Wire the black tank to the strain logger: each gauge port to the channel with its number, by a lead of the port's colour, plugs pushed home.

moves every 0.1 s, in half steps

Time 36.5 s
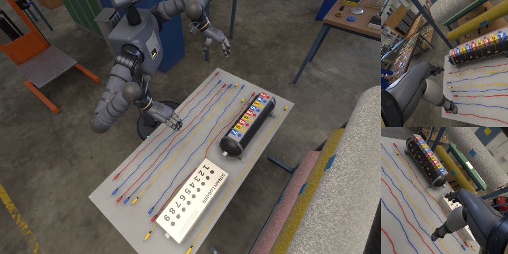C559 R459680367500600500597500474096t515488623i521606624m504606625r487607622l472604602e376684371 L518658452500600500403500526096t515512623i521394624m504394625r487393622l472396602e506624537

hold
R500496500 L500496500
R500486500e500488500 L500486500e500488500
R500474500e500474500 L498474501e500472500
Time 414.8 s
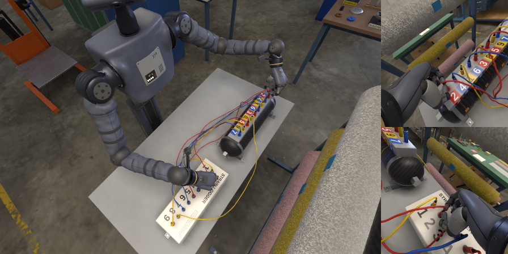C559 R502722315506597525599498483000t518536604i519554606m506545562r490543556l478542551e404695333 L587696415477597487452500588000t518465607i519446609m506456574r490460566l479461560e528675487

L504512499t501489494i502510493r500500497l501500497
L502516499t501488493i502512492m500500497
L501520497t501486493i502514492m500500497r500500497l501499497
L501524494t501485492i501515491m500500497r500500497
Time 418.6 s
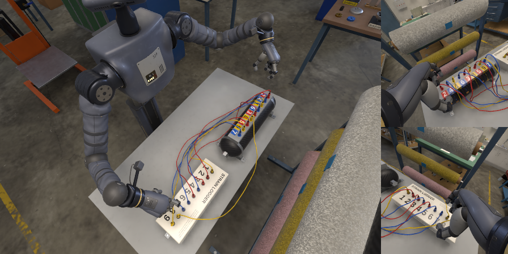C559 R463690287517593532588499453040t515509616i515584617m506543574r490540566l479539560e381687326 L571666420472593476435500576040t515491615i515416616m506456574r490459566l479461559e526671495

R451490468 L478490507499498503500
R464490476 L485490506
R481494486 L492494503
R495498496
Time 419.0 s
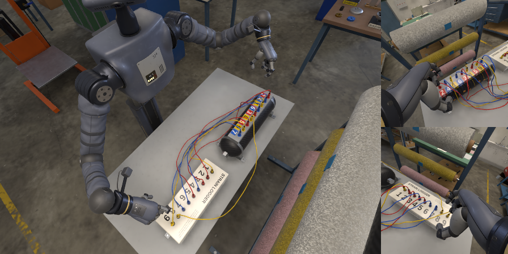C559 R454688282518593532587500451040t515509616i515584617m506543574r490540566l479539560e377685325 L567664421472593476435500576040t515491615i515416616m506456574r490459566l479461559e525671497

hold
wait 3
L498498501
L498496504
L498498504
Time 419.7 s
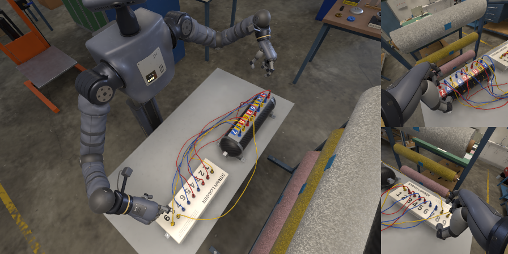C559 R454688282518593532587500451040t515509616i515584617m506543574r490540566l479539560e377685325 L567664421471593476435500576040t515491615i515416616m506456574r490459566l479461559e525671497

hold
hold
hold
hold
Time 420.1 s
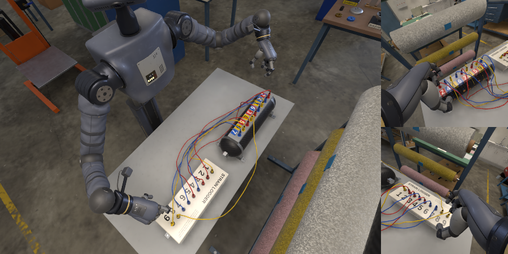C559 R454688282518593532587500451040t515509616i515584617m506543574r490540566l479539560e377685325 L567664422471593476435500576040t515491615i515416616m506456574r490459566l479461559e525671497

hold
hold
hold
hold
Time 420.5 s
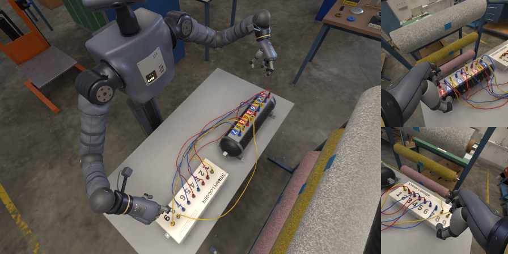C559 R454688282518593532587500451040t515509616i515584617m506543574r490540566l479539560e377685325 L567664422471593476435500576040t515491615i515416616m506456574r490459566l479461559e525671497

done
